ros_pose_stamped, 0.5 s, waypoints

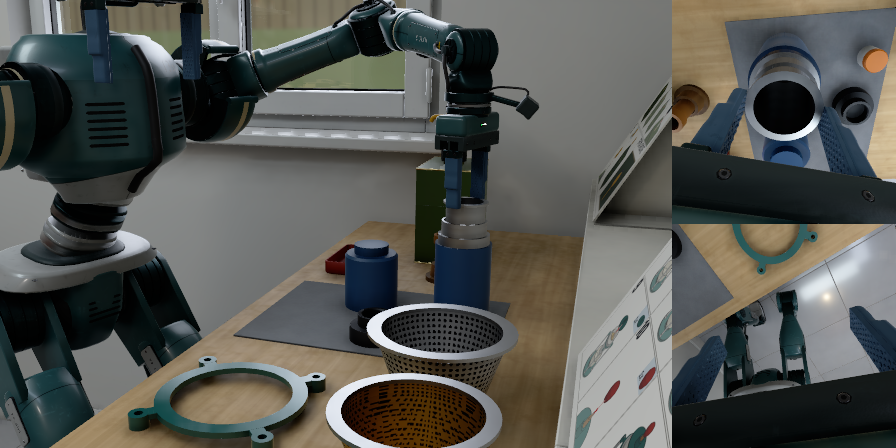R 377 -177 378, 0 0 -100, 0 -100 0, 110. L 550 248 188, 0 0 -100, 0 -100 0, 65. Base. Camera 1041 -704 399, -59 77 -23, 79 61 -1
right_pose: {position: {x: 0.3771, y: -0.1773, z: 0.3783}, orientation: {x: -1.000, y: 0.000, z: 0.000, w: 0.000}}
right_gripper: {position: 0.1100}
left_pose: {position: {x: 0.5503, y: 0.2476, z: 0.1885}, orientation: {x: 1.000, y: 0.000, z: 0.002, w: 0.001}}
left_gripper: {position: 0.0647}
base: {forward: 0.0000, left: 0.0000, turn_left: 0.000}

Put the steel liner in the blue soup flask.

right_pose: {position: {x: 0.3770, y: -0.1773, z: 0.3782}, orientation: {x: -1.000, y: 0.000, z: 0.000, w: 0.000}}
left_pose: {position: {x: 0.5508, y: 0.2482, z: 0.1634}, orientation: {x: 1.000, y: 0.000, z: 0.002, w: 0.000}}
left_gripper: {position: 0.0551}
base: {forward: -0.0001, left: 0.0001, turn_left: 0.000}
